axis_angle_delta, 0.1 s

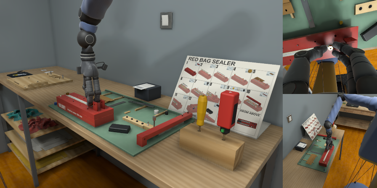R 578 -59 97, -1 -1 -100, -6 -100 1, 15, tips 0 -19 176, 15 17 178, -15 18 178. Camera 261 -917 406, 54 79 -30, 82 -57 0

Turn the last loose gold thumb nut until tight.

position: -0.1 0.0 0.0; rotation: 0.00 0.00 1.00 24.5; gripper: 1.5; thumb: 0.0 0.0 0.0; index: 0.0 0.1 0.1; middle: 0.0 0.0 0.0
